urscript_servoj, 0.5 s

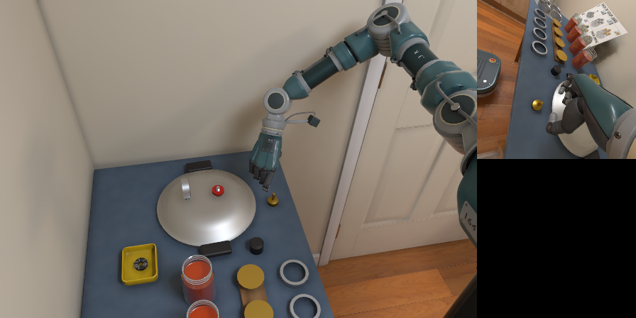R joints 44 95 -78 97 137 -45 -92, 359 -417 84, 2 0 -100, 44 90 1, 29, tips 16 17 107, 16 77 108, 6 44 74, -10 40 66, -21 39 60. Torso joints 772. Base. Camera 584 342 944, -13 -70 -70, -98 18 0
servoj([0.7601, 1.6538, -1.3586, 1.6922, 2.3874, -0.7903, -1.6143])
rq_move(178)
set_thumb([0.016, 0.017, 0.107])
set_index([0.016, 0.077, 0.108])
set_middle([0.006, 0.044, 0.074])
set_ring([-0.010, 0.040, 0.066])
set_little([-0.021, 0.039, 0.060])
set_torso([0.772])
set_base([0.000, 0.000, 0.0000])

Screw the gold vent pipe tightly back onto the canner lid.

servoj([0.7500, 1.6709, -1.3730, 1.7082, 2.4081, -0.7768, -1.6390])
rq_move(176)
set_thumb([0.017, 0.015, 0.110])
set_index([0.016, 0.080, 0.113])
set_middle([0.006, 0.044, 0.079])
set_base([0.000, 0.000, 0.0001])
